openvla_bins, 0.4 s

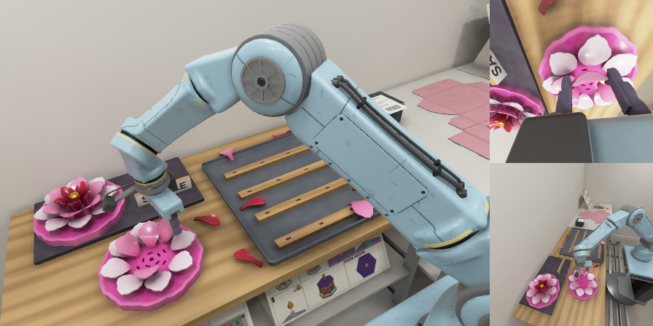R -177 116 755, 10 79 60, 63 42 -65, 48. Base. Camera 615, -8 -81 -59

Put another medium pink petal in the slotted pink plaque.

125 134 132 128 129 128 137 128 128 128
